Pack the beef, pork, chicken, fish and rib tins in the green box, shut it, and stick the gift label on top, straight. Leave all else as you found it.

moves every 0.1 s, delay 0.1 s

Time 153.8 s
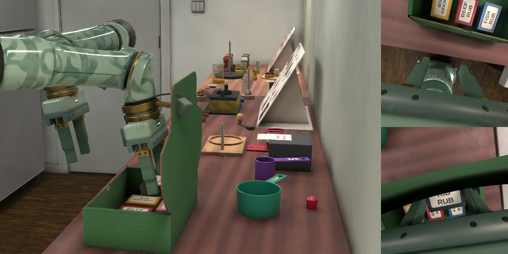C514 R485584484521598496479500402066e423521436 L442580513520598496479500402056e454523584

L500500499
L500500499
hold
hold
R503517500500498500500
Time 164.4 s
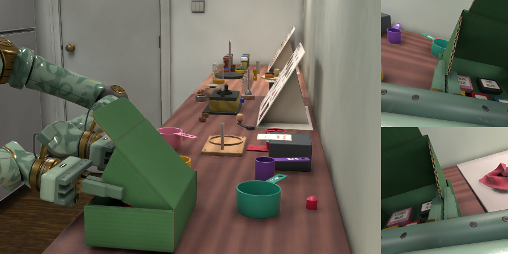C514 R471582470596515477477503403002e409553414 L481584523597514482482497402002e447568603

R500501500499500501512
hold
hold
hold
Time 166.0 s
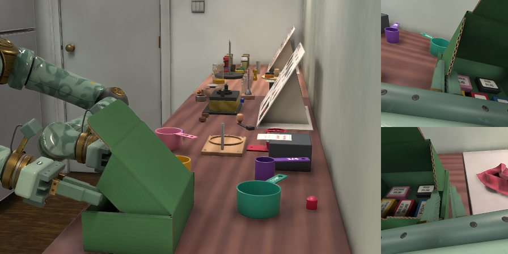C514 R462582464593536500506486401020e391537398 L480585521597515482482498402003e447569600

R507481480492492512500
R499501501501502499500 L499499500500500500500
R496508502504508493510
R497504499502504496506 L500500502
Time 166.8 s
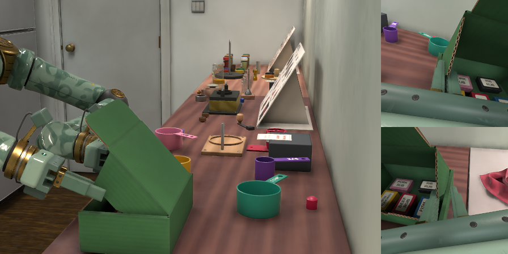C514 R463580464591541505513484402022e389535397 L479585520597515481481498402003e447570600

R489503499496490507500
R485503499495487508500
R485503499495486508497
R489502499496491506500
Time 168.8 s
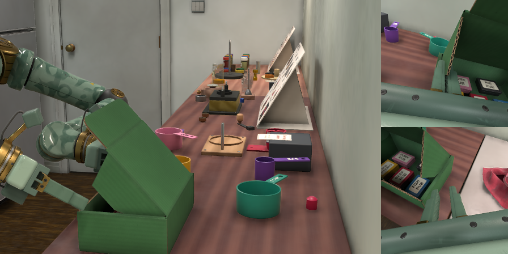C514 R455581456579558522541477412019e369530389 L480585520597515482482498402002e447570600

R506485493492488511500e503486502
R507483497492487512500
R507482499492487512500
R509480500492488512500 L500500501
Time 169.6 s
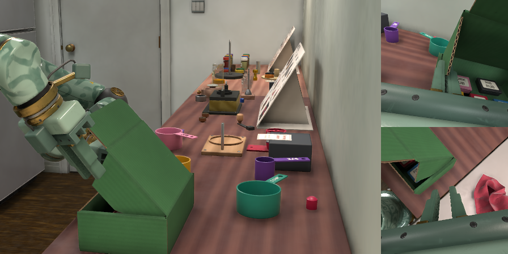C514 R462566452545585529576480438019e378514395 L480585520597515482482498402002e447569600

R513477510491489512500
R513479514492489512500
R514481519492490512500
R514484524491490512500
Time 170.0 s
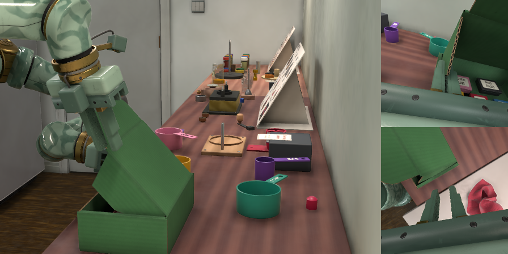C514 R469555457521595522590490457019e397502411 L480585520597515482482498402002e446569600

R513485529491490512540
R512490538492490512540e538499550
R510495545492491511539e539511551
R508501550492492511500e536517554
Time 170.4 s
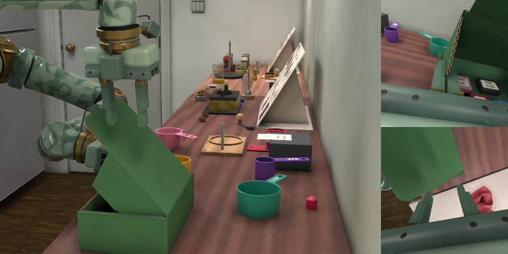C514 R474550469503599513596501471060e409499427 L480585521597515482482498402002e447570600

R505503550493493509500e532520554
R495506533496496506500e517519526
R486508513e502509496
R483510502e496504483
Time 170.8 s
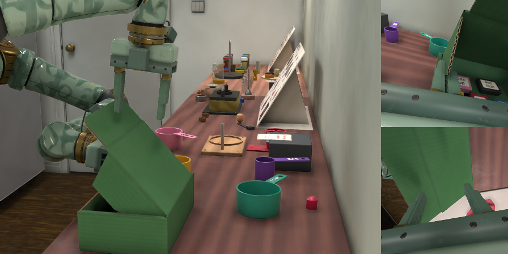C514 R474552489488599503597513480069e422508445 L480585521597515481481498402002e447570600

R484513502500500499500
R488516503
R491519502
R495522501
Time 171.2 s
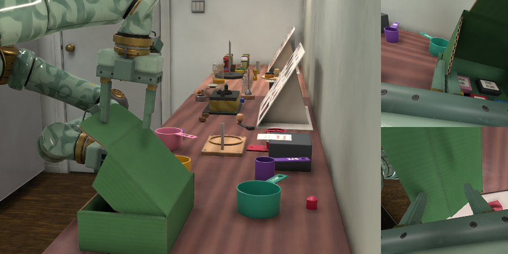C514 R468557490488599503597512480070e421510440 L480585521597514482482498402002e447570600

R499523500500500499496
R504520499499500495500
R506518498497500490492
R506513498496500485500
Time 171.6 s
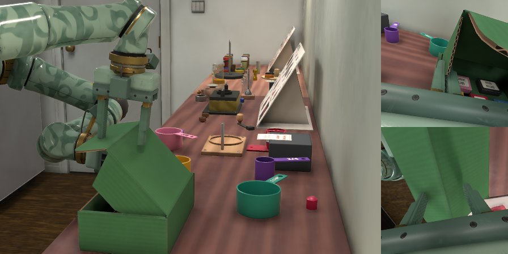C514 R468565490492600502598508480060e421514437 L480585521597515482482498402002e447570600

R506509498496500483491
R505506498496500482500
R506505498496500481492
R506505498496500482500
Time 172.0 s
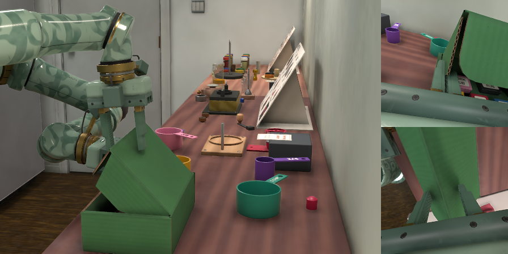C514 R470568489513599497597487480051e420514433 L480585521597514483483499402002e447570600

R507504498496500482491
R507503498496500481500
R506502498496500481491
R506502497496500482492
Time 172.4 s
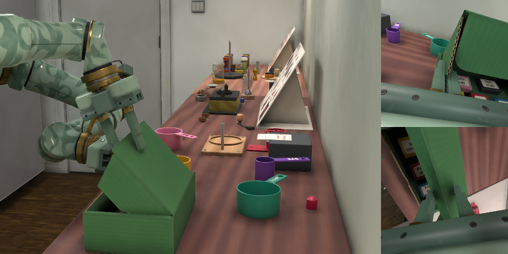C514 R472569489539592492590460482035e418515429 L480585521597515483483499401002e447570600

R506501498497500483493
R507500498496500482500
R506500498496500483500
R503500499498500489500
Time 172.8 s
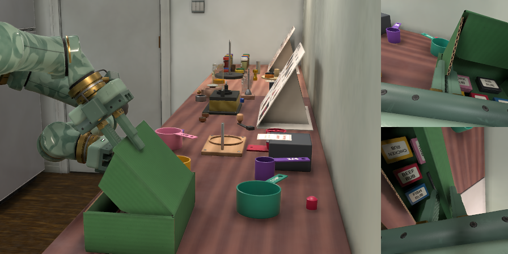C514 R474569488562578488576437485020e417515428 L480585521597515483483499401002e447570600

R502500499
hold
hold
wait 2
L498500499498502500512
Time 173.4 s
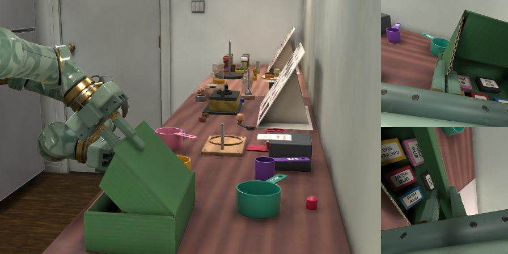C514 R474569488569572487570430486020e417516427 L480585521597515483483499401002e447570600

hold
hold
hold
L491498502
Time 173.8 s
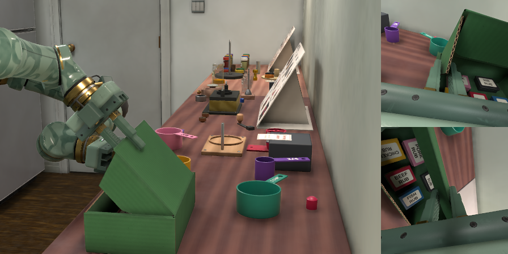C514 R475569488569572487570430486020e417516427 L480585521597515482482498402014e447570600

L475496505e493514500
L467495506e490520499
L470495505e488521497
R500503500499501498500 L483497513504501500500e493506509
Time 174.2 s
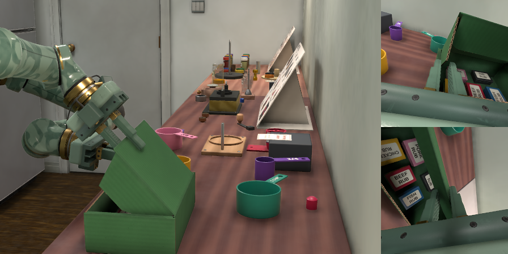C514 R475569488569572487570430486020e417516427 L469583523597515481481498402014e444575600

R496508500499501496500 L502498528512503500500e502479530
R493514501498500493500 L517498537517504501500e507458543
R492517501497500488500 L525495535518505502500e505449542
R492518502497500486500 L528492531518505502500e500448539
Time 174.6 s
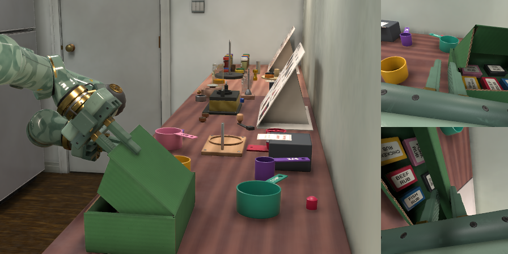C514 R472572489574565485564424487020e418517428 L471582535596519480477515404014e444568611

R493518502498500489500 L529491530519505502500e494450536
R494516502500500495503 L528491529518505501500e489456533
R494516502501500501500 L529492530518505501500e484462532
R496513501501500508510 L530494530518505501511e481470529
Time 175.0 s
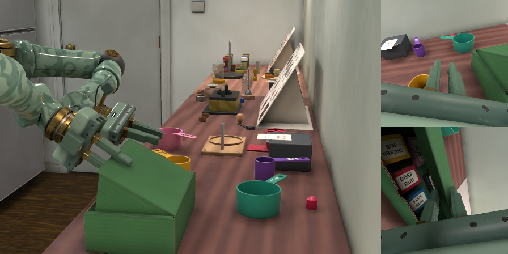C514 R469579489582555483554416489025e421522431 L484578548594527479469540414014e442547627

R496508501503500514500 L530495530518505501500e480476525
R496504500504500518505 L530496530519506501500e480482521
R497503500504500519500 L531497530519506500500e482484518
R497502500504501518507 L531498530518506500500
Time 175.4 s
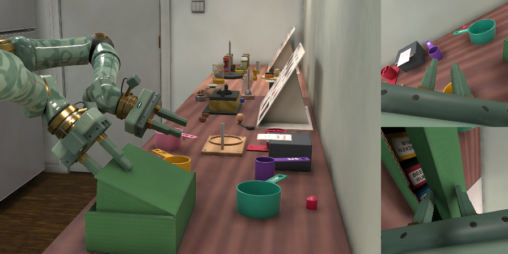C514 R467582490567573486572432486039e419521429 L499576563592534480461565434025e431534640

R497502500504501519500 L531497530518505501500
R495502500504500519513 L531497530518505500500
R494503501504500518500 L530497530518506500500
R493505501504500519512 L531497531518506500500
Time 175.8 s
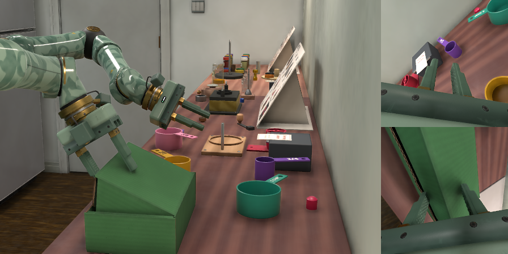C514 R465582490544589491587455482060e419519428 L513575576590540482456579458025e427531644

R492507501504500519500 L530497530518506500500e498497501
R493509501504500517500 L530497530518505500500e501498499
R494514501504500515500 L530497530518505500500e503497497
R496514500503500513500 L531496530519506500500e505496495
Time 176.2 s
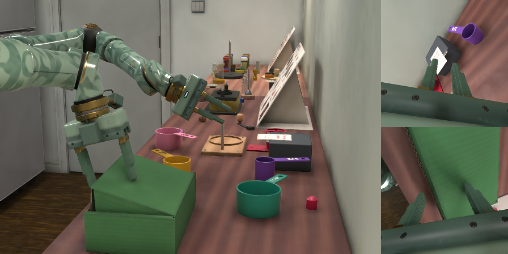C514 R462586491520598497596479480072e419522428 L527574590589544486454587484025e427529644

R498512500501500510500 L531497530519506500500e506496494
R499512500501500506500 L524497524515504499500e507500494
R500511500 L511498511
R500508500500500501500
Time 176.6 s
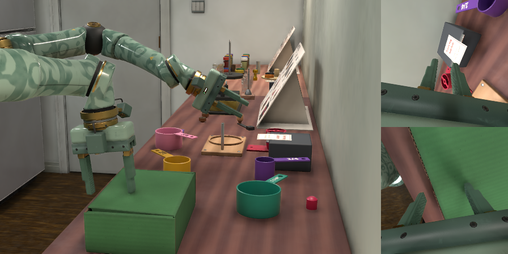C514 R462590491511599499597489480072e420525429 L537573599588546489454589505025e429528642

L499499501500500500500
R501492500
R502475500500501502500
R509464501500501503500
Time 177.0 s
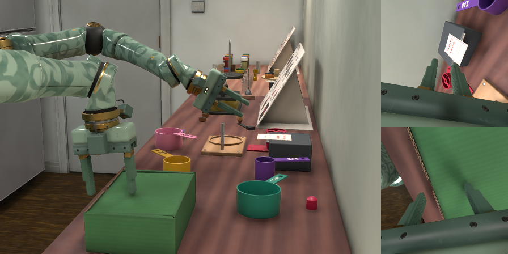C514 R462588491510599499597490480072e421525430 L537573599588546489454589505025e429528642

R519465502500500504500
R527470504501500504500
R531473504501500503500
R532474504500500503500
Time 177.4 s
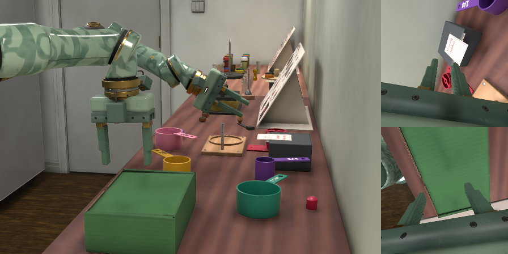C514 R471574492504600500598496479072e422518436 L537573599588546489454589505025e429528642

R532473504500500503500
R524479503
R511491501 L500500500
R502498500
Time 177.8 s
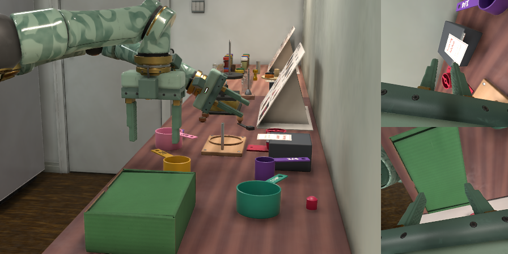C514 R483564494500600500598500480072e426516449 L537573599588546489454589505025e429528642

L499499499
R500500500500500500500
R500500500
hold
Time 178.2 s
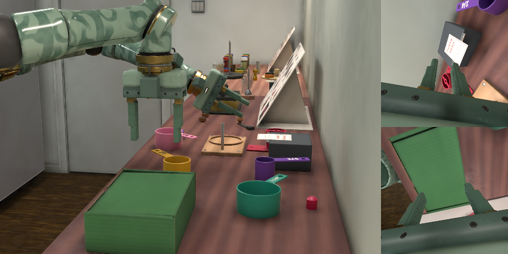C514 R483565494500600500598500480072e426516450 L537573599588546489454589505025e429528642

L502508500500501500521
L507523500500502500500
L512534499500502500500
L514535499500503500500
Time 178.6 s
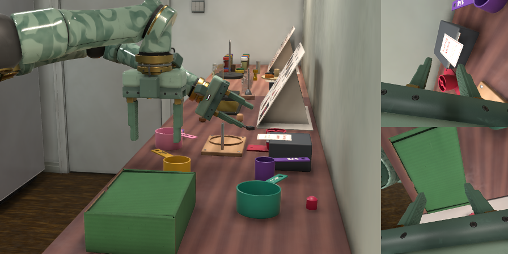C514 R483565494500600500598500480072e426516450 L540582599588547487454588506046e432532640

L515525498
L519513497500501500500
L518504497
L510500498
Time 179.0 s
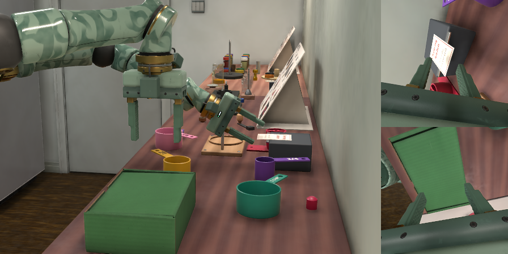C514 R483564494500600500598500480072e426516450 L547590598587547485454588507046e437536635

L504499499
hold
hold
L499499500500500500460
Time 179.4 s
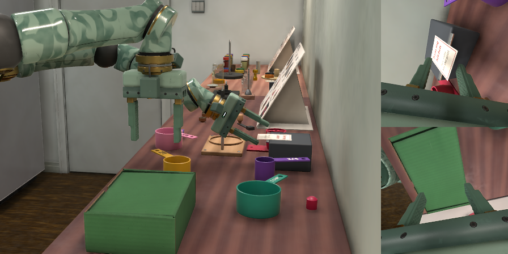C514 R483565494500600500598500480072e426516450 L549590598587547485454588507046e439536632

L499499500500500500460
L499499500500500500460
L501498500500500499485
hold
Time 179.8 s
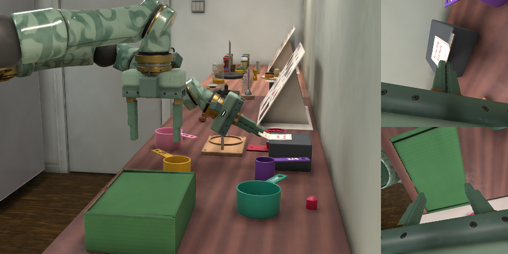C514 R483564494501600500598500480072e426516450 L549589598587546485454589507000e439536632

hold
hold
L501493499499500494500
L502483499498500487500
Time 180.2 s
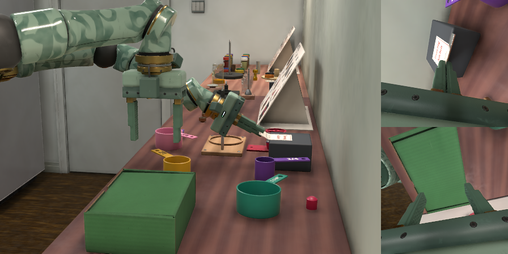C514 R483565494500600500598500480072e426516450 L549589598588545485456589507000e439536632

L502472500497500483500
L501474500497500482500
L498473500497500482500
L494474497497500482500
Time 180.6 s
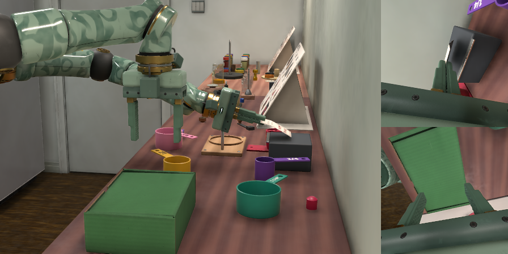C514 R483565494500600500598500480072e426516450 L550579597596522484478598503000e434547637

L483479483498500487500e491512506
L473486467499500493500e494503505
L468492459e498501502
L467498457500500500500e502501498
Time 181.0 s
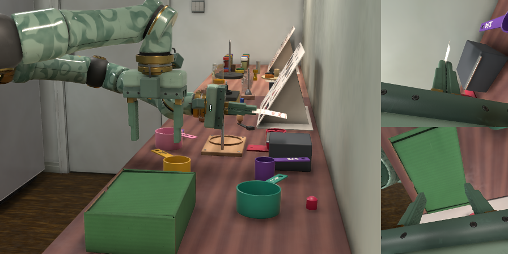C514 R483565494500600500598500480072e426516450 L539571585598507484493600501000e430552640

L467498457500500501500e504504495
L467498457500500502500e506506492
L466499456e509508488
L467498455500500501500e512509484
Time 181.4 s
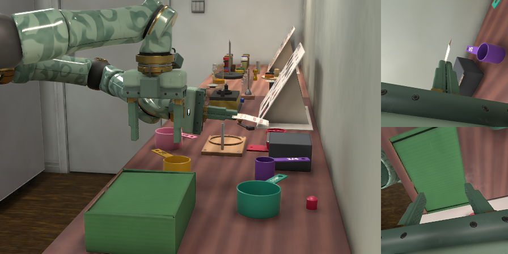C514 R483564494500600500598500480072e426516450 L525571567598509484491600501000e433554636

L467498456500500501500
L467498457500500502500
L467498457
L467499456500500501500e515517468
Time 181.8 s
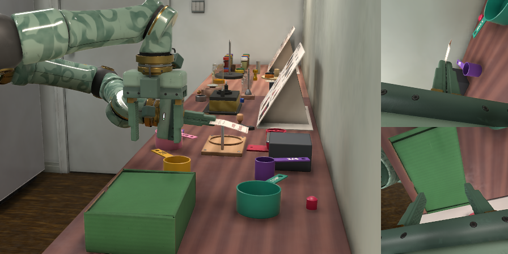C514 R483565494500600500598500480072e426516450 L511570548598511484489599501000e439561627

L468499457501499501500e515518464
R499500500500500500460 L467501457501499502500e512522460
R499500500500500500460 L467504457e508525457
R499499500500500500460 L468506458500500501500e504526455
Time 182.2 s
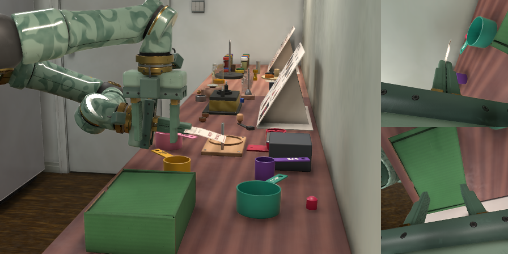C514 R483565494500600500598500480032e426516450 L496571529598513485487599502000e444570609

R499499500500500500468 L469509458500500501500e500527453
L469511458500500501500e495527452
L469512458500500501500e491525452
L468513458500500501500e488523451
